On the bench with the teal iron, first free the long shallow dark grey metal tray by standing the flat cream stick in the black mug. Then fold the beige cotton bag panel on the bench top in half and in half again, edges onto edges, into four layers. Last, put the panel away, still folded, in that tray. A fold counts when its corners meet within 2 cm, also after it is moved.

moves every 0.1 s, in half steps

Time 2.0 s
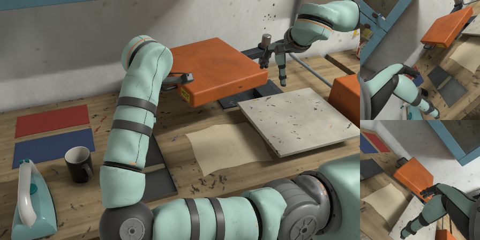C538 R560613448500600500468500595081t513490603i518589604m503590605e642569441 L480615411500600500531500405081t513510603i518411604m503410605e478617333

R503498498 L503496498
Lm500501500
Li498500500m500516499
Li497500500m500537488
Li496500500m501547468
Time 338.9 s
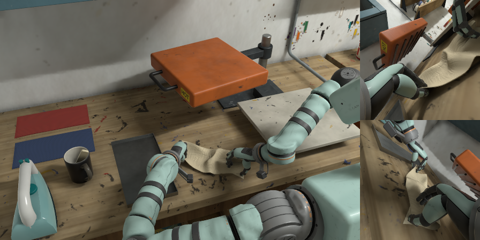C538 R544703448486598512427481565036t513515604i518563605m503564606e623632466 L501702462514587548475550417002t512472606i518458605m503457606e475672351

Lt501482494i499509496m500505497
hold
hold
L502498496
L501498494
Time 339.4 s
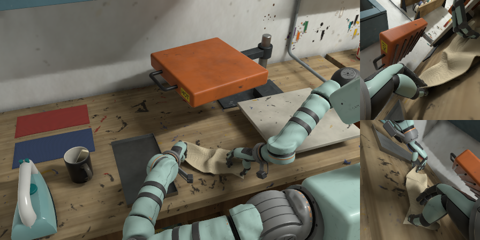C538 R544703448486598512427481565036t513515604i518563605m503564606e623632466 L501702462514587548475550417001t512471606i518459605m503456606e475672351

L500498493
hold
L501498494
hold
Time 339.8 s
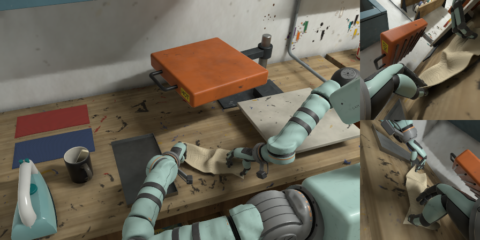C538 R544703448486598512427481565036t513515604i518563605m503564606e623632466 L500702461514587548475550417001t512471606i518459605m503456606e475671350

hold
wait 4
L503484501
L507470503
L509466506
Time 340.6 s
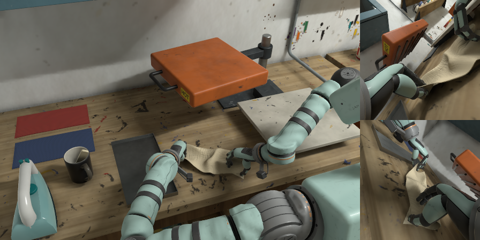C538 R544703448486598512427481565036t513515604i518563605m503564606e623632466 L500699461514587548475550417000t512471605i518459605m503458605e474669350

L510464508
L509464511
L509464515
L510466517
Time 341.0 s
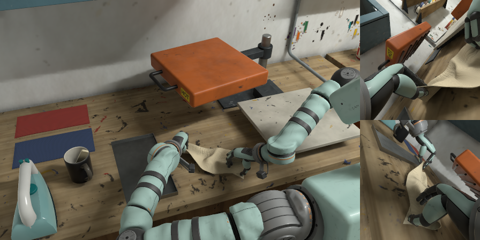C538 R544703448486598512427481565036t513515604i518563605m503564606e623632466 L502692464514587547475550417000t512471605i518459605m503458605e473666353

L509470515
L505482509
L503492501
hold
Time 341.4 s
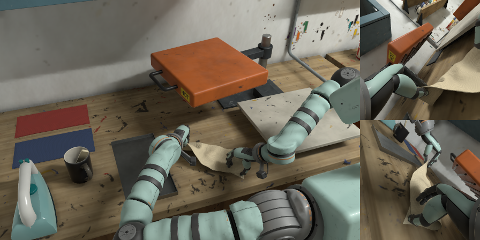C538 R544703448486598512427481565037t513515604i518563605m503564606e623632466 L503689467514587548475550417000t512471605i518459605m503458605e473666356

hold
hold
hold
L500512496
L494528494
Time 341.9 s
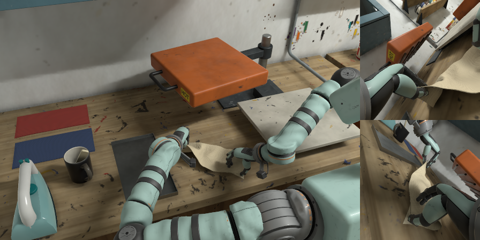C538 R544703448486598512427481565036t513515604i518563605m503564606e623632466 L502691466514587548475550417000t512471605i518459605m503458605e473666355

L494534494e509528495
L496532493
L498528492
L499526494
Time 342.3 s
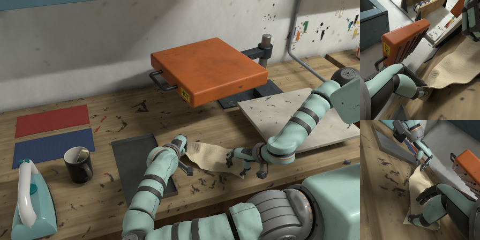C538 R544703448486598512427481565037t513515604i518563605m503564606e623632466 L501698465514587548475550417000t512471605i518459605m503458605e475671353

L500522496
R502494499t500498501 L500520496
R502478499 L501510494
R498462501502498499500t500500501 L502502496
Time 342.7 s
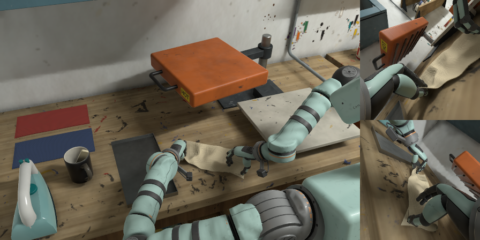C538 R544701448486598512427481565038t512513605i518563605m503564606e623630466 L500702464514587548475550417000t512471606i518459605m503458605e475673352

R487462510500492496500t500502500
R474470518496484493500t500502499
R464482525493480493500
R460492527494478490500
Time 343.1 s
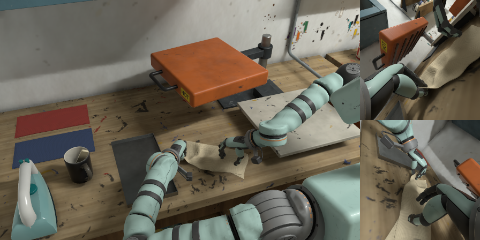C538 R537695452491599507418488556036t513515604i518563605m503564606e625628466 L500702464514587548475550417000t512471606i518459605m503457605e475673352

R458494528494476490500
R458494528492474491500
R458498528495476491500
R459506525496478493500
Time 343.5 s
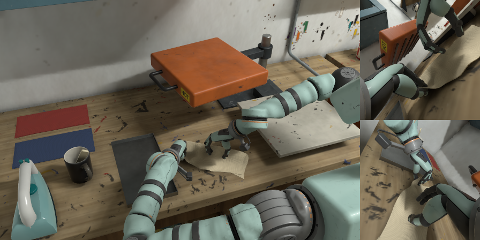C538 R528696459498600502408498540036t513515604i518563605m503564606e621631465 L500702464514587548475550417000t512471606i518459605m503457605e475673352

R467518518495484496500
R477526509499490498500
R490518504
R500504500
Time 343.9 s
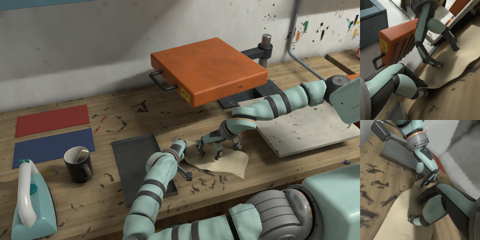C538 R523700461500600500406500534036t513515604i518563605m503564606e616636463 L500702464514587548475550417000t511471606i518459605m503457605e475673352

hold
R502496499
hold
hold
R503506501
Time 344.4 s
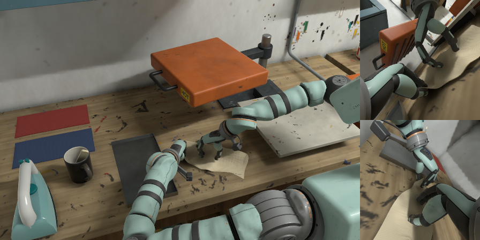C538 R523700461500600500406500534036t513515604i518563605m503564606e616636463 L500702464514587548475550417000t511471606i518459605m503457605e475673352

R503516501
R503516501
R503512501
R502506499
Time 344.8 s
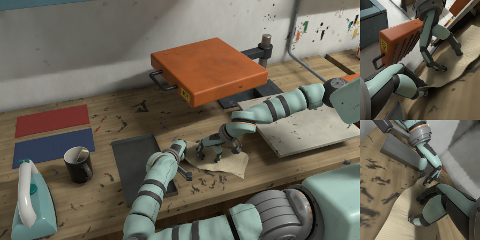C538 R523704461500600500406499534036t513515604i518563605m503564606e616639463 L500702464514587548475550417000t511471606i518459605m503457605e475673352

hold
hold
Rm500500499
Lt502485495i499506497m501503498
L503500501t502493497i500497500m501496499
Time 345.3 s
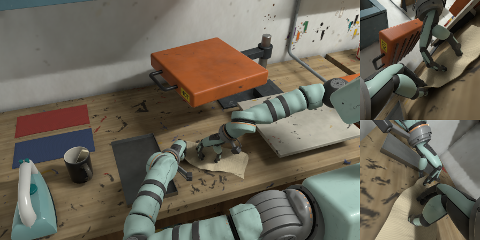C538 R523704461500600500406499534036t513515604i518563605m503564605e616639463 L500702464514587548475550417000t511471606i518459605m503457605e475673352

Lt501503498i500489500m500489500
Rm500500501 L503498501t501506499i500485500m500488500
Ri500501500 Lt501508500i500485499m500490501
Lt500505501i500492500m500495501
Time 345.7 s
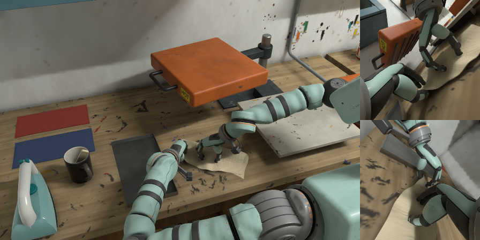C538 R523704461500600500406499534036t513515604i518563605m503564605e616639463 L500703464514587548475550417016t512475604i518447605m503446605e475673353

Lt500502500m500499500
Lt500502500
L503496501i500501500
Rt501500501
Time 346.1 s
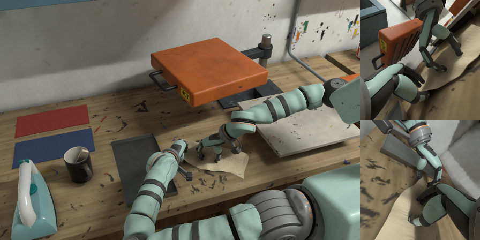C538 R523704461500600500406499534036t513515604i518563605m503564605e616639463 L500702465514587548475550417020t513477604i518444605m503445605e475673353

L502494503
L503494505
Rm500500499 L503496505
Lt500499500
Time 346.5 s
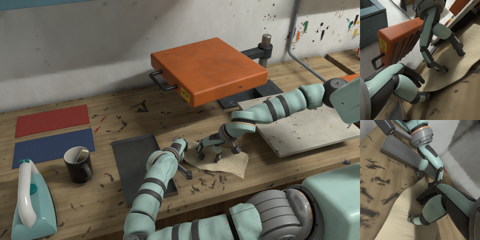C538 R523704461500600500406500534036t513515605i518564605m503564605e616639463 L500702466514587548475550417021t512478604i518444605m503445605e475673354

L502496496
L502496492
Rt500500499 L501498490
Rm500500501 L500498488
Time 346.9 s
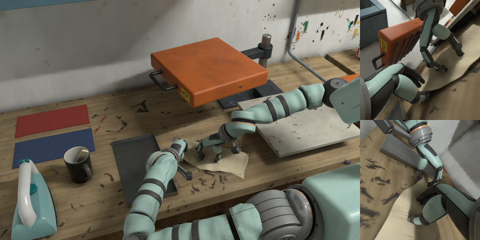C538 R523704461500600500406500534036t513515605i518564605m503564605e616639463 L500702465514587548475550417020t513477604i518444605m503445605e475673353

L498496489
L500498493
L501498494
hold
